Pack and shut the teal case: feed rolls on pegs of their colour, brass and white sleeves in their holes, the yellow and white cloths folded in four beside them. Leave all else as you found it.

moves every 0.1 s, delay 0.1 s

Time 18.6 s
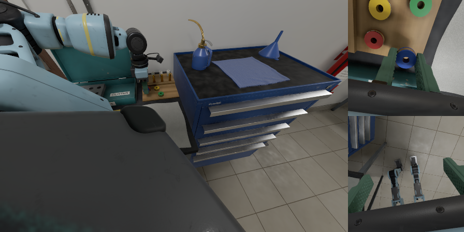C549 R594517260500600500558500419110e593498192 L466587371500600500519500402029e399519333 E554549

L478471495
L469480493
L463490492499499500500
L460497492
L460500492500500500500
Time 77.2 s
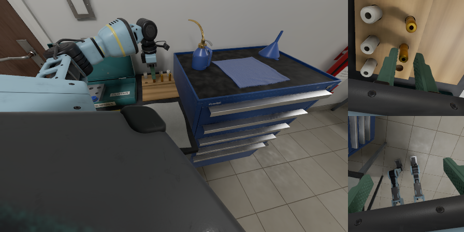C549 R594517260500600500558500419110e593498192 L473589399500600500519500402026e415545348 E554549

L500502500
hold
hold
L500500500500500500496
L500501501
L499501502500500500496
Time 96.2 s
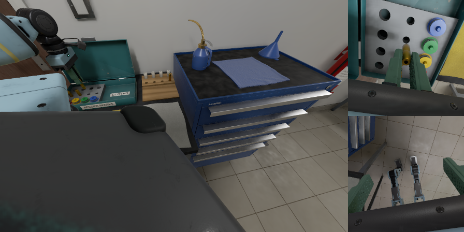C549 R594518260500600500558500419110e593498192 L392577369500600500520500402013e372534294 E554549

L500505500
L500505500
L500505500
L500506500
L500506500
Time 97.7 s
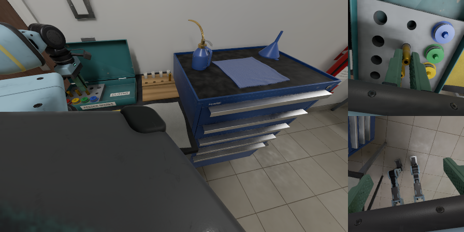C549 R594518260500600500558500419110e593498192 L392587369500600500520500402013e372536294 E554549

L500505500
L500505500
L500506500
L500506500
L500504500
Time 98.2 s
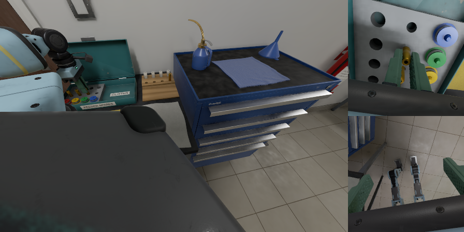C549 R594517260500600500558500419110e593498192 L392590369500600500520500402013e372537294 E554549

L500503500
L500500500
hold
hold
hold
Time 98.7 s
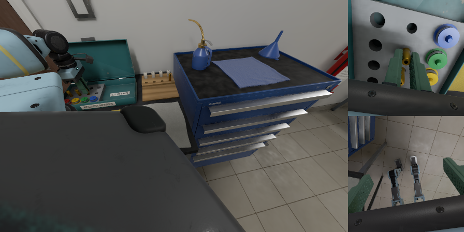C549 R594517260500600500558500419110e593498192 L392591369500600500520500402013e372537294 E554549

hold
hold
L500500500500500500514
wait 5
L500496500
L500490500
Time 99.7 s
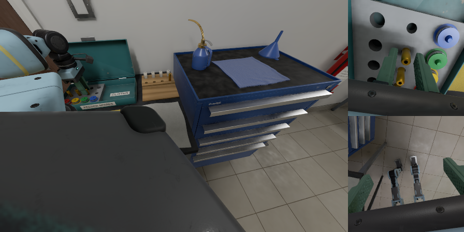C549 R594517260500600500558500419110e593498192 L392590369500600500520500402027e372537294 E554549

L500481500
L502474500
L512472502
L523475505
L532485507e506497519
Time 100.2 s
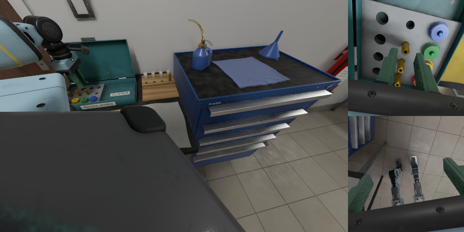C549 R594517260500600500558500419110e593498192 L396579369500600501520501402027e373533297 E554549

L537494508e507501522
L540499509e508501523
L539500509e510500525
L540500508
L540499508
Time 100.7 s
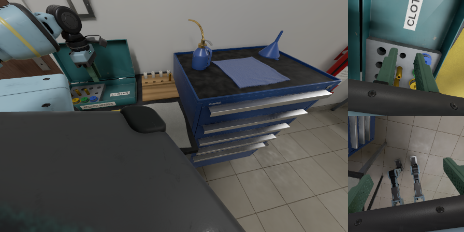C549 R594517260500600500558500419110e593498192 L416576374500600500520500402027e378533309 E554549

L540499508
L539499508
L539500509
L540499509e519508529
L539499509
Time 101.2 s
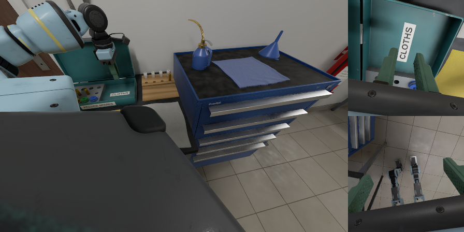C549 R594517260500600500558500419110e593498192 L435575378500600501520501402027e385533321 E554549

L539499511
L538500512
L538501514
L538501516
L538501517
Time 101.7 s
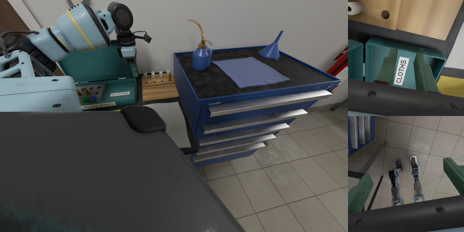C549 R594518260500600500558500419110e593498192 L456575384500600500520500402027e398537336 E554549

L537501518
L535501518
L536501519
L536501520
L536501520
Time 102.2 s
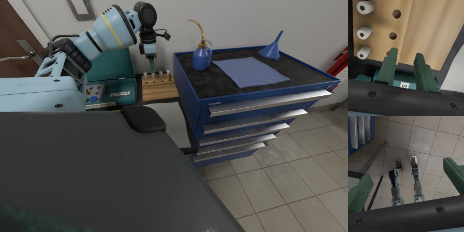C549 R594518260500600500558500419110e593498192 L478576395500600500520500402027e422544351 E554549

L535503519e539504513
L531511517e534502510
L526519514
L515527508
L505528503
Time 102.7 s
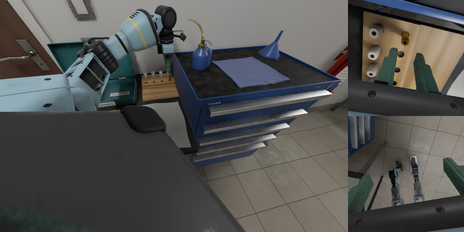C549 R594517260500600500558500419110e593498192 L494580403499600500520500402027e436546356 E554549

L500522501
L499513500
L500506500
hold
hold
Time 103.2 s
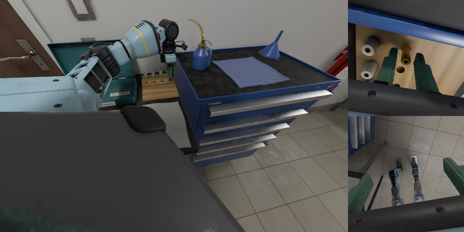C549 R594517260500600500558500419110e593498192 L495590404500600501520501402027e436549355 E554549

hold
L500500500500501499496
hold
L499500500500500500496
hold
L500500500500500500496
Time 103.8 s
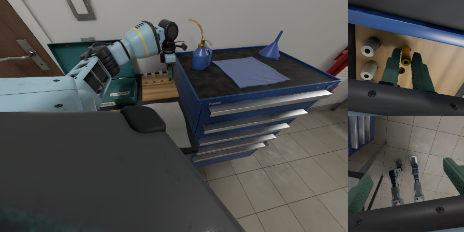C549 R594517260500600500558500419110e593498192 L495590404500600501519501402019e436549355 E554549

hold
L500500500500500500496
hold
L500500500500500500496
hold
hold
L500501500
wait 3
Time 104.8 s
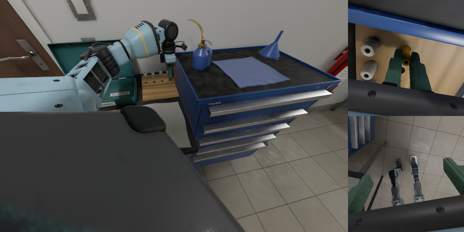C549 R594517260500600500558500419110e593498192 L495590404500600501519501402013e436549355 E554549

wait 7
L500497500
L500491500
L500480500
L499472499
L495466496
L488466492
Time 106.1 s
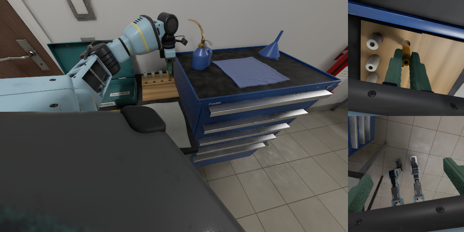C549 R594517260500600500558500419110e593498192 L494581404500600500519500402013e437546356 E554549

L478475485
L471486479
L467496476
L466499475
L467500475
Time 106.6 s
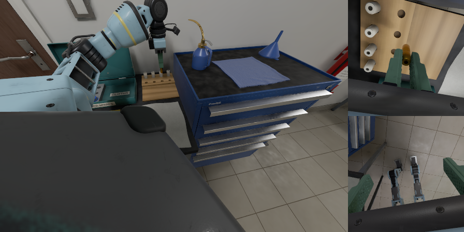C549 R594517260500600500558500419110e593498192 L483572395500600501519501402013e424544352 E554549

L466500475
L466500476
L465500478
L463500482499500500500e467493475
L461501486e470495474
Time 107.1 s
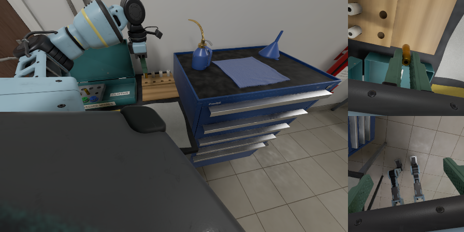C549 R594517260500600500558500419110e593498192 L462572382500600501519501402013e399538338 E554549

L460501490e472494473
L459501493499500501500e474492472
L459500494
L459501494
L459501494
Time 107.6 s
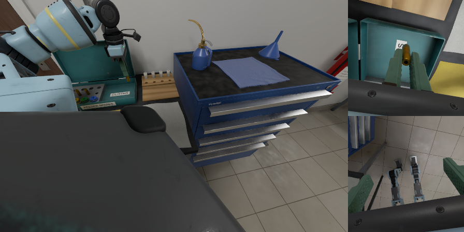C549 R594518260500600500558500419110e593498192 L443572377500600500519500402013e388535326 E554549

L459501494
L459501494e484500473
L460501494e486500474
L460501494e488491473
L460500494e490487473
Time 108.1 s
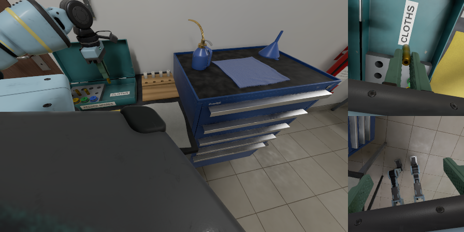C549 R594517260500600500558500419110e593498192 L421573374500600500519500402013e379533311 E554549

L463500495
L469501496
L478501497
L487500498
L494500499
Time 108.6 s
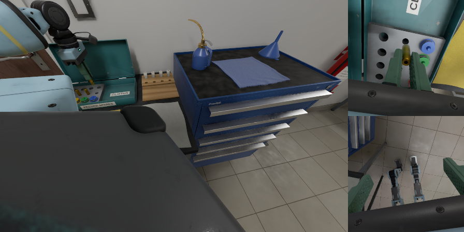C549 R594517260500600500558500419110e593498192 L402573371500600500519500402013e375529299 E554549

hold
hold
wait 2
L500501500
L500503500
L500504500
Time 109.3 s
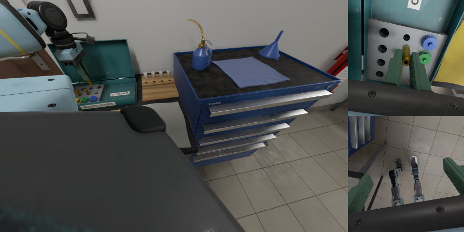C549 R594517260500600500558500419110e593498192 L401574371500600500519500402013e374530299 E554549

L500505500
L500506499
L500506499
L501505500
L501505500
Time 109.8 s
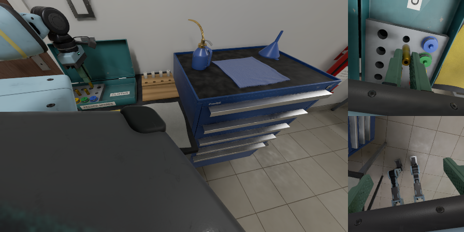C549 R594517260500600500558500419110e593498192 L401577371500600500519500402013e374530299 E554549

L500506500
L500506499
L500506499
L500505500
L500505500
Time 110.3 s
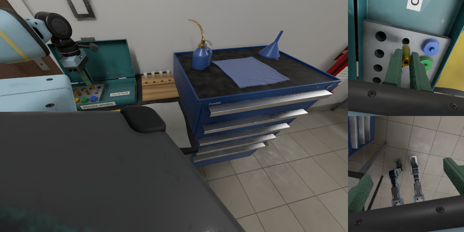C549 R594517260500600500558500419110e593498192 L402580371500600500519500402013e374531299 E554549

L500506500
L500506500
L500505500
L500505500
L500506500
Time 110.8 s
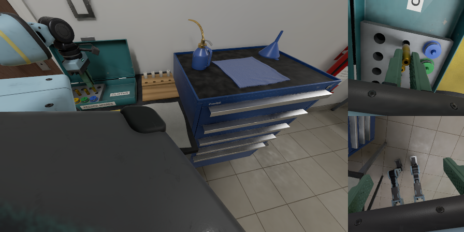C549 R594517260500600500558500419110e593498192 L402583371500600500519500402013e374531299 E554549

L500506500
L500505500
L500505500
L500506500
L500506500e499505499
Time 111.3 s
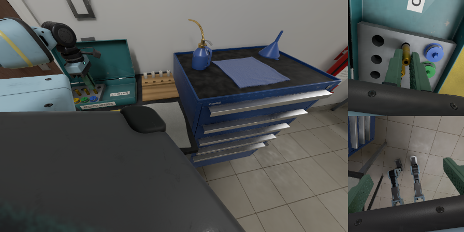C549 R594517260500600500558500419110e593498192 L402586371500600500519500402013e374532298 E554549

L500506500
L500505500
L500505500
L500506500
L500506500
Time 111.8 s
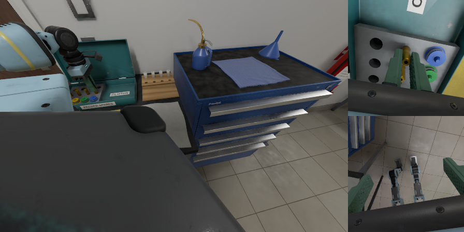C549 R594517260500600500558500419110e593498192 L402589371500600500519500402013e374533299 E554549

L500505500
L500503500
L500500500
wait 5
L500500500500500500519
hold
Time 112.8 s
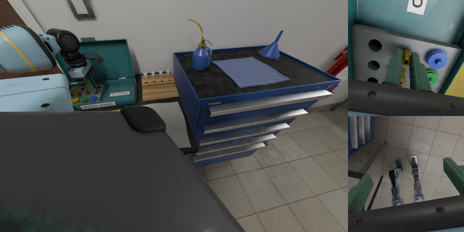C549 R594517260500600500558500419110e593498192 L402590371500600500519500402013e374533299 E554549

hold
hold
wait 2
L500496500
L500490500
L500481500
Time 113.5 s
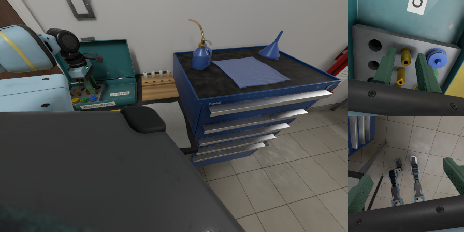C549 R594517260500600500558500419110e593498192 L402590371500600500519500402032e374533299 E554549

L501473500500499500500
L507472501501497500500
L513477503501495500500
L514486503502491499500
L512493503503487498500e500502501
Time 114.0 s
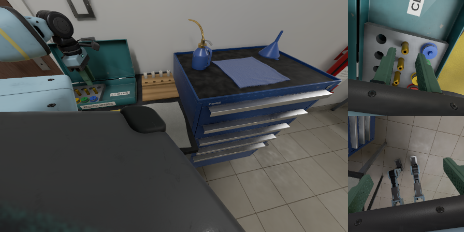C549 R594517260500600500558500419110e593498192 L404578371500600501523501403032e375530300 E554549

L512497503503485498500
L515498504503484499500
L518499505503484499500
L519499505504485499500
L518499504504485498500
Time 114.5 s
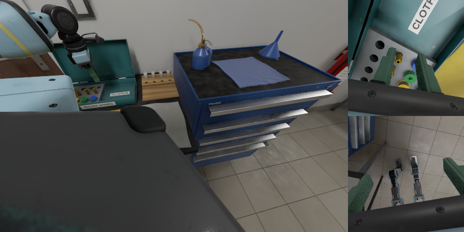C549 R594517260500600500558500419110e593498192 L412575373501600507549505413032e375529302 E554549

L518498504503484498500
L518498504503484498500e504501510
L518499505503485499500
L517499505504485499500
L518499504504485499500
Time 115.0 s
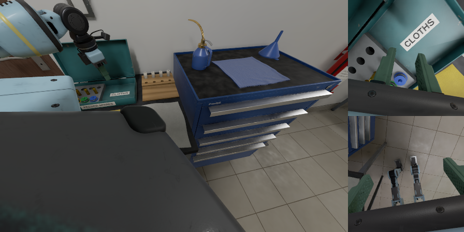C549 R594517260500600500558500419110e593498192 L423575376500599514574510433032e377529307 E554549

L518498504503485498500
L518499504503485498500
L517499504503485499500
L517498504504484499500
L518498504504484498500e507504514
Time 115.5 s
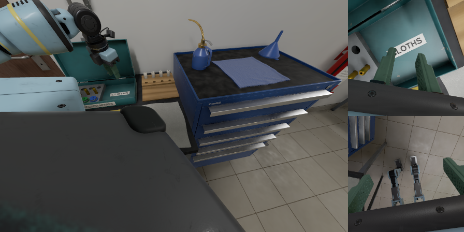C549 R594517260500600500558500419110e593498192 L433574378497598521590511458032e381527313 E554549

L518499505503485498500
L517499505503485499500
L516499505503485499500
L515499505504485499500
L513500505504485499500
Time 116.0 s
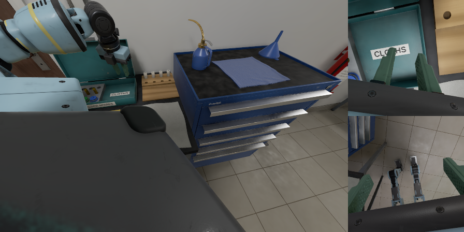C549 R594517260500600500558500419110e593498192 L441573381493597525598511483032e384529319 E554549

L512500506503484498500
L511500507503484498500
L511500508503485499500
L512501510504485499500
L515502516504485499500
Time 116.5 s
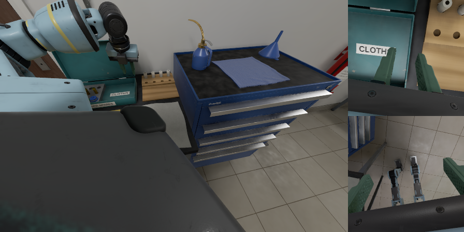C549 R594517260500600500558500419110e593498192 L448573385487595529598509516032e391530329 E554549

L516503521503485499500
L515505525503485499500
L511505527504485498500
L508506527504485498500
L506506527504484499500
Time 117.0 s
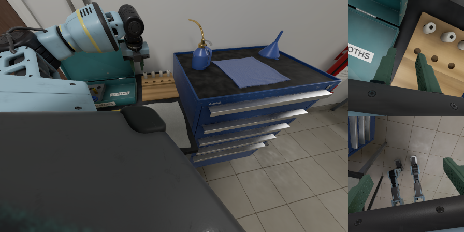C549 R594517260500600500558500419110e593498192 L455575397481593530590504544032e402537340 E554549

L505506524504484499500
L505508522504486499500
L503512520503491499500
L502516518501496500500
L500515512501498500500
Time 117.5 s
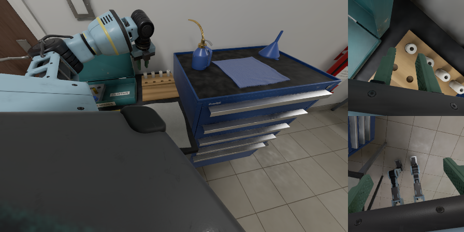C549 R594517260500600500558500419110e593498192 L458580408476592530578500563032e410542346 E554549

L500511506
L499505502
hold
hold
L500501500
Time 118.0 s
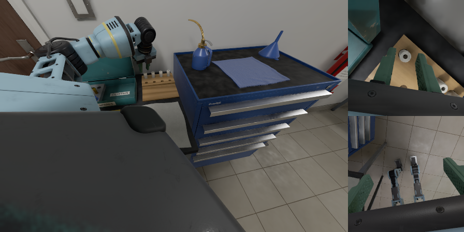C549 R594517260500600500558500419110e593498192 L458584412475592530577500564032e412543347 E554549

hold
L500502500
L500504500
L500508500
L500511500
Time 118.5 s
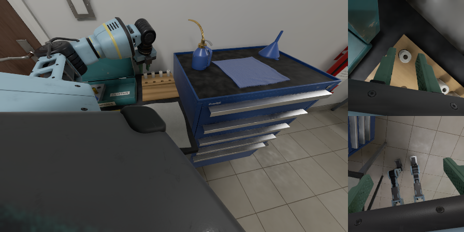C549 R594517260500600500558500419110e593498192 L458586412475592530577500564032e412543346 E554549

L500513501
L499512500
L500509500
L500506500
hold
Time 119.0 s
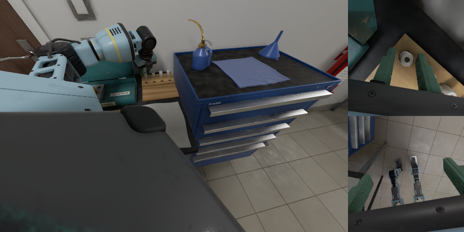C549 R594517260500600500558500419110e593498192 L458592412475592530577500564032e411543346 E554549

hold
hold
L500500500499500500496
hold
hold
L500500500500500500496
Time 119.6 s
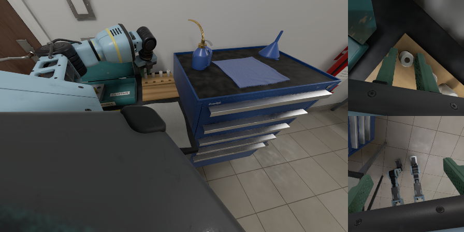C549 R594517260500600500558500419110e593498192 L457592412475592529577500564028e411544346 E554549

hold
L500500500500500500496
hold
L500500500500500500496
hold
L500500500500500500496
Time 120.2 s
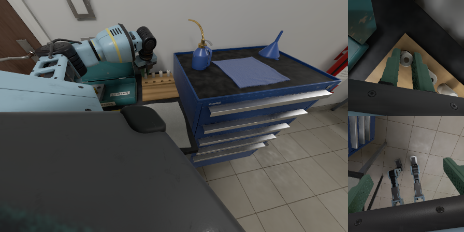C549 R594517260500600500558500419110e593498192 L457592412475592529577500564019e411544346 E554549

hold
L500500500500500500505
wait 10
L500496500
L500491500
L500482500
L500474499500501500500
L499471494500502500500
L498473487500504501500
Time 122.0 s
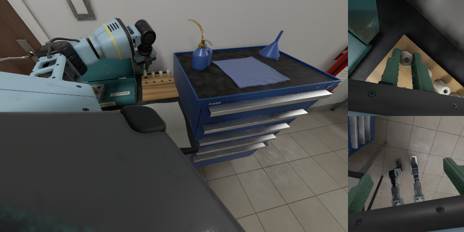C549 R594517260500600500558500419110e593498192 L457583411476592530577500564019e411542346 E554549

L498481483500509501500
L499490482500513500500
L498496479500515500500e478489485
L497499476500515500500
L493500474500515499500
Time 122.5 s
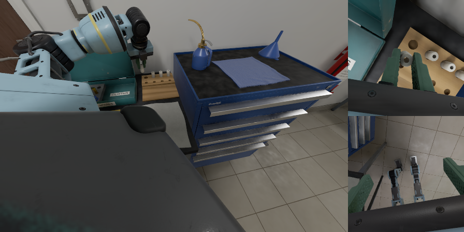C549 R594517260500600500558500419110e593498192 L457576403481592534587500549019e404538341 E554549

L487500475499514500500
L477500479499510500500
L469500483499507500500
L464501488
L462501492500502500500e478492468
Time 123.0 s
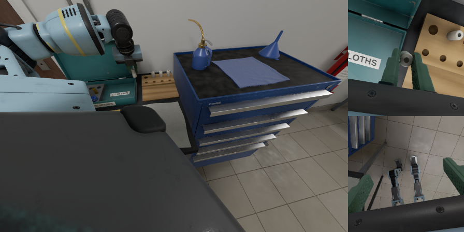C549 R594517260500600500558500419110e593498192 L445576390489592537596500528019e387527323 E554549

L462500494
L462500494500501500500
L461501493500501500500
L462501493500501500500
L462500494500501500500
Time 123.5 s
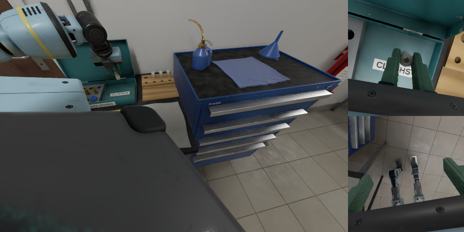C549 R594517260500600500558500419110e593498192 L426577387490592538597500526019e379525309 E554549

L462500494500501500500e489502472
L461501493500501500500e490504473
L461501494500501500500e492503475
L461500494500501500500e493503476
L462500494500501500500e494504477
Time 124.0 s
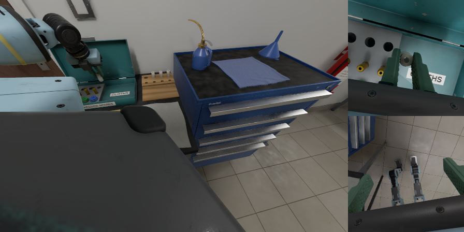C549 R594517260500600500558500419110e593498192 L403577383491592538597500523019e373526292 E554549

L462501493500502501500e495504479
L461501493e496505481
L461501494500501500500
L462500494500501500500
L465500495
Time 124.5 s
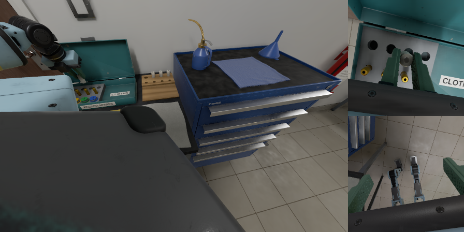C549 R594517260500600500558500419110e593498192 L385577380492592538598500521019e371528284 E554549

L470500495
L479500496500501500500
L487500498
hold
hold
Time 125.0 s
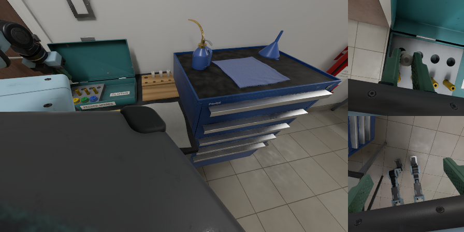C549 R594517260500600500558500419110e593498192 L371577377493592538598500519019e371530279 E554549

L500500500
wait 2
L500501500
L500503500
L500504500
L500505500
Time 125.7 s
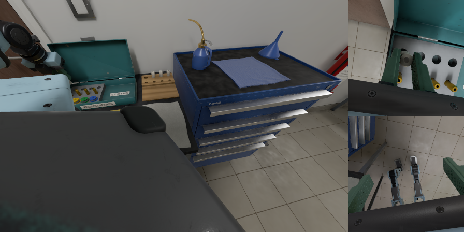C549 R594517260500600500558500419110e593498192 L370578377493592538598500519019e370530279 E554549

L500505501
L500505501
L500506500
L500506500
L499506500
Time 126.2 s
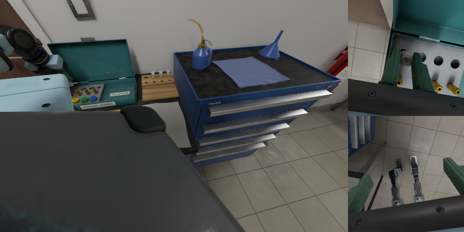C549 R594517260500600500558500419110e593498192 L370581378493592538598500519019e370531279 E554549

L500505500
L500505500
L500506500
L500506500
L500506500
